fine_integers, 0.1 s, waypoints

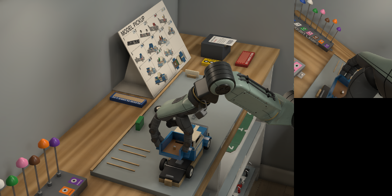R 410 438 152, 1 1 -100, 99 16 1, 62, tips 19 13 149, 30 94 150, 8 95 150, -14 51 67. Camera -189 1365 937, 51 -70 -50, -81 -59 -2
40976,43791,15224,20368,23912,115,6209,1929,1329,14867,3035,9426,14988,784,9470,15000,-1354,5127,6727

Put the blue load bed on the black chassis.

41036,43535,10683,20339,23974,190,4818,2060,4015,14469,2990,7962,14778,744,8217,14710,-1352,5131,6719
